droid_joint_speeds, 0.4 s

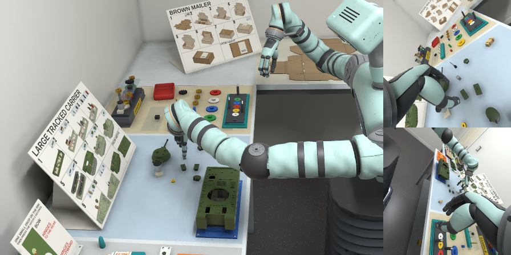R joints 27 70 33 119 154 -130 31, 392 -351 202, 0 0 -100, 53 85 0, 26, tips 12 20 104, 18 59 105, 4 59 106. L joints 96 24 -58 51 112 -75 -5, 662 -43 85, -1 0 -100, -38 92 0, 25, tips 13 -14 104, 13 -65 105, 5 -36 63. Torso joints 148. Base. Camera 384 1183 919, 17 -84 -52, -99 -14 -9

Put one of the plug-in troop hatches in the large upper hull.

[0.00, 0.00, 0.00, 0.00, 0.00, 0.00, 0.00, 0.67, 0.000, 0.000, 0.000, 0.000, 0.000, 0.000, 0.000, 0.000, 0.000, -0.11, -0.16, 0.03, -0.23, -0.05, 0.10, -0.28, 0.66, 0.000, 0.000, 0.000, 0.000, 0.000, 0.000, 0.000, 0.000, 0.000, 0.000, 0.000, 0.000, 0.000]
